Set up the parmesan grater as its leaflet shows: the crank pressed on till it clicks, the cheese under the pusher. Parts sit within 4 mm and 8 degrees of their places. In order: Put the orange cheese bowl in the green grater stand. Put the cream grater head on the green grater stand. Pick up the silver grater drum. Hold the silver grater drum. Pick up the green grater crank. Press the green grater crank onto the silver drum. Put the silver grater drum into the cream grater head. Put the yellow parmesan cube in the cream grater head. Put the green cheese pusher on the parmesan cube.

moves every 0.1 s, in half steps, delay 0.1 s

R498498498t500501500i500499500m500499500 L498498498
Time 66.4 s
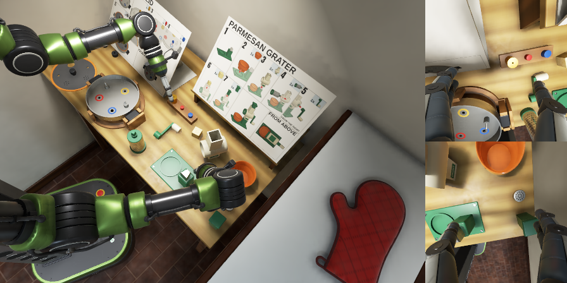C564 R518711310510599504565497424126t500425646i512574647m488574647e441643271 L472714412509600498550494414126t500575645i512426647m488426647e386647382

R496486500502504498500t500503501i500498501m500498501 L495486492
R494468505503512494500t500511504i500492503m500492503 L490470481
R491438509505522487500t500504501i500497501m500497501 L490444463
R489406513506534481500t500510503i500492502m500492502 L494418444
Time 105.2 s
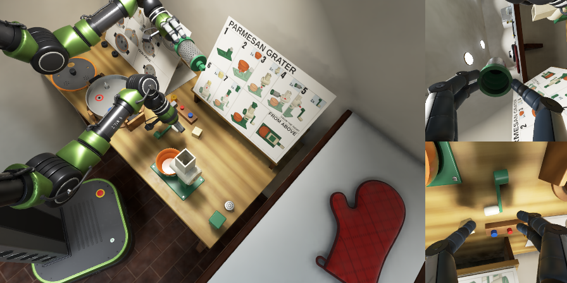C564 R483721375511596524426492567070t500456646i512543647m488543646e419661298 L492650400549480415536593499050t500533644i512465646m488466647e392658393

R500510500
R500504500486496501500
hold
hold
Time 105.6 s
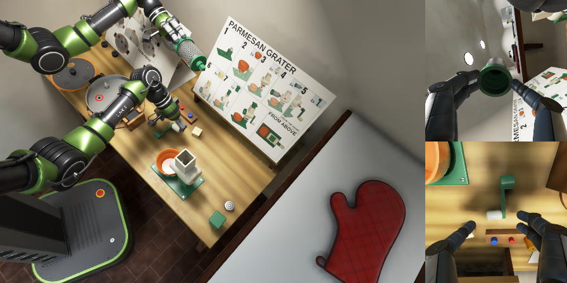C564 R483723375509599511423500564070t500456646i512543647m488543646e422655306 L492650399549480415536593499050t500533644i512465646m488466647e392658392

hold
R498498496
R498502496t500504500i500496500m500496500
R500516498t500505500i500495500m500495500
R502532500i500495500m500495500
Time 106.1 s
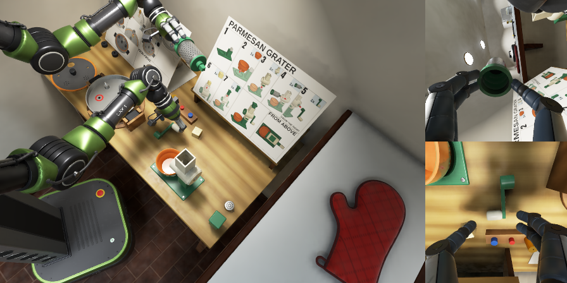C564 R483723375509599510423500564067t500458646i512542647m488541646e423655306 L492650399549480415536593499050t500533644i512465646m488466647e392658392

R504548502500500502500t500501500i500499500m500499500
R504554502t500508499i500494500m500494500
R504552502t500503500i500497500m500497500
R502544502t500508499i500494500m500494500
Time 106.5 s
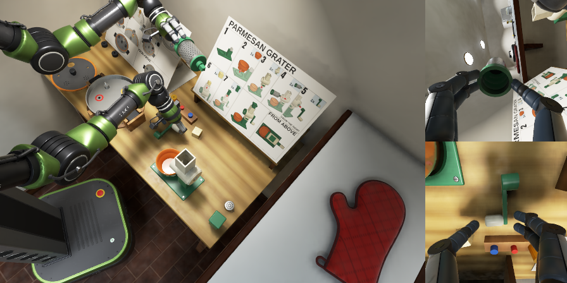C564 R484731376508599510423500564056t500464645i512537647m488536646e424653309 L492650399549480415536593499050t500533644i512465646m488466647e392658392

R500526500t500498500i500500499m500501500
Rt500498500i500501500m500501500
hold
hold
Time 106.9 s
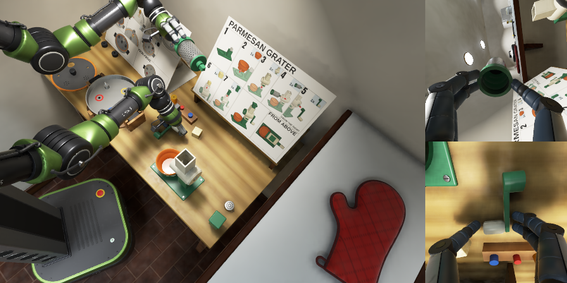C564 R484736376508599510423500564055t500464645i512536646m488535646e426651311 L492650399549480415536593499050t500533644i512465646m488466647e392658392

hold
R500498498
Rt500504500i500496500m500496500
R500498498t500507500i500493500m500493500
Rt500509498i500493499m500493499
Rt500502500i500497500m500498500
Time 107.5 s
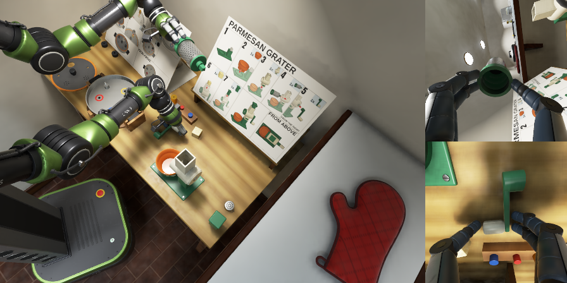C564 R485736376508599510423500564052t500465645i512534647m488534646e426651311 L492650399549480415536593499050t500533644i512465646m488466647e392658392

Ri500495500m500499500
Rt500508499i500493499m500493499
Rt500523493i500484496m500483496
Rt500534485i500476492m500475492
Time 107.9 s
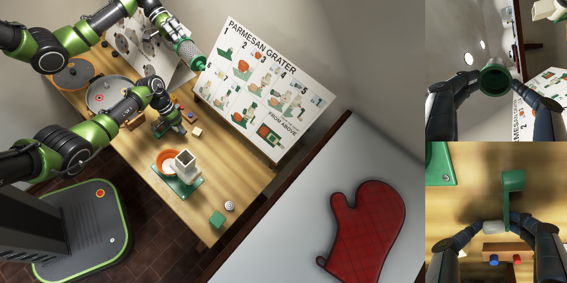C564 R485736376508599510423500564042t500470645i512528647m488529646e426651311 L492650399549480415536593499050t500533644i512465646m488466647e392658392

Rt500532486
Rt500530488i500475492m500474492
Rt500528489m500475492
Ri500476492
Rt500527490m500476493
Ri500477493
R498494496
R498478496
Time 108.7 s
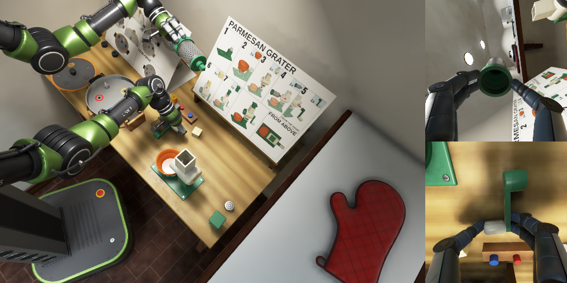C564 R485736376508599510423500564038t500473644i512529646m488529646e426651311 L492650399549480415536593499050t500533644i512465646m488466647e392658392

R496454496t500526490m500477493
R482424498498494498500
R463400494494488499500
R440388484492482499500
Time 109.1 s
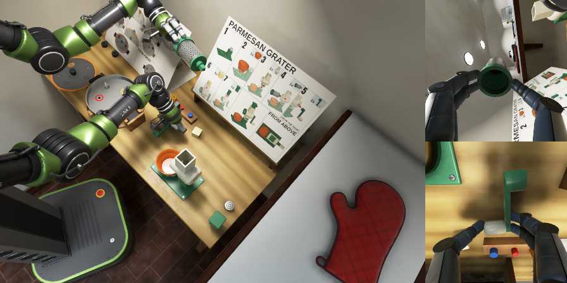C564 R484730376508599510423500563038t500473644i512529646m488529646e424653309 L492650399549480415536593499050t500533644i512465646m488466647e392658392

R427384473492478501500
R439382458500478504500
R468380445511478505500
R514384438522480504500
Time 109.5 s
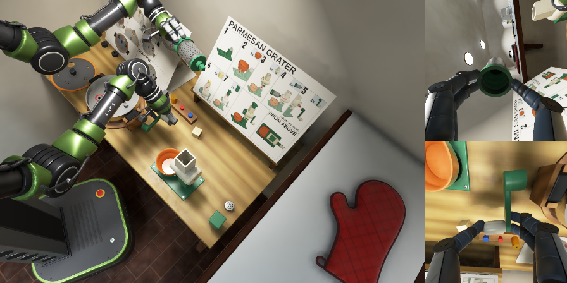C564 R476715374508599507417502556038t500473644i512529646m488529646e417659301 L492650399549480415536593499050t500533644i512465646m488466647e392658393

R554392438528482501500 L500498496
R585400443530484497500
R603408449527484491500
R610416455521484486500
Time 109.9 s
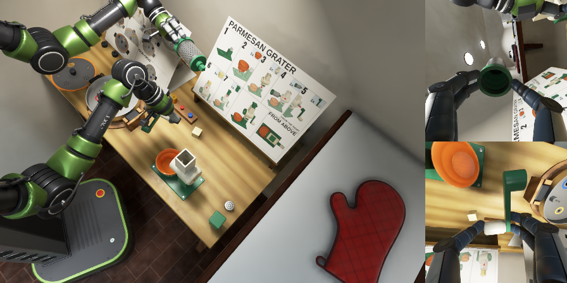C564 R480695365505598521411494546038t500473644i512529646m488529646e417664291 L492650399549480415536593499050t500533644i512465646m488466647e392658393

R616422458514484480500
R619426460506484477500
R623432461498484476500 L495500494
R627438465485482475500 L488514485500498502500
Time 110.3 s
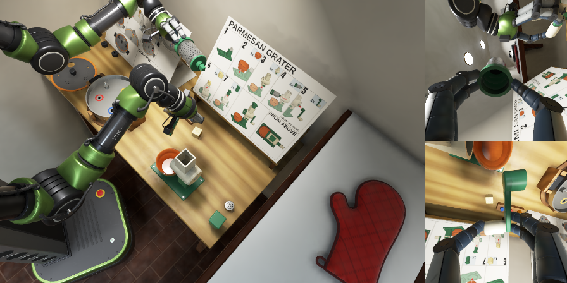C564 R496684360509595531408497538038t500473644i512529646m488529646e422663289 L492650399549480415536593499050t500533644i512465646m488466647e392658393

R631448467474482477500 L477534470501498506500
R634462468458484480500 L463560451499494510500
R632480469445488490500 L449580435499492514500
R616514458436498502500 L440596424498488516500
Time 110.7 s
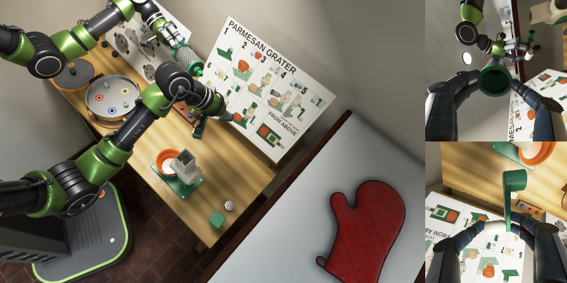C564 R519674354519596521405513527038t500473644i512529646m488529646e433658293 L490654396551482416534594500050t500533644i512465646m488466647e388661389

R595546446433508517500 L436602420498486520500
R565574427444522526500 L436604420498486522500
R540590414457534529500 L435604418498484522500t500468489m500531490
R516598402471542529500 L435604416498484522500
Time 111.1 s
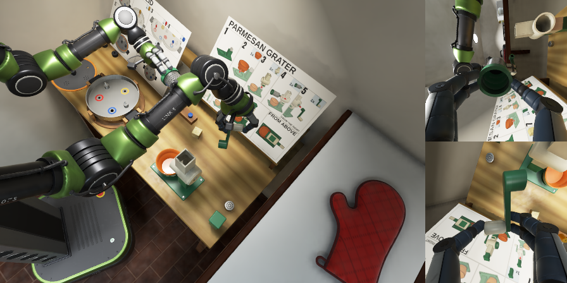C564 R535678347515598492404517522038t500473644i512529646m488529646e447645302 L482668386558486420525597501050t500533644i512465646m488466647e375668377

R501600395479546526500 L435606416496484522500
R487598391486548523500 L435604416496486522500
R479594390490550521500 L437604416498486522500
R471588394492550519500 L447600415498488520500
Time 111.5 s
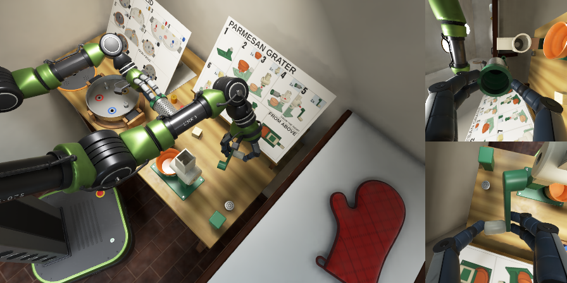C564 R538695330493596473410506544038t500473644i512529646m488529646e455638302 L471687372567493426511599501050t500533645i512465646m488466646e360672365

R464578403492548517500 L459592416500490516500
R461558432493538513500t500525491 L478568426
R462538462495526509500 L496544442
R470520485 L504522463500498502500
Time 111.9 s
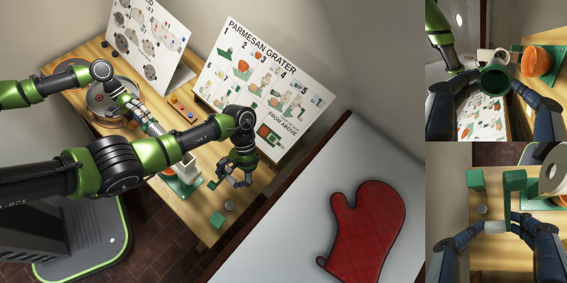C564 R533709315477593473424500566038t500473644i512529646m488529646e460635298 L465702359571499430502600500050t500533645i512465646m488466646e349672359

R481508494498506502500
hold
hold
hold
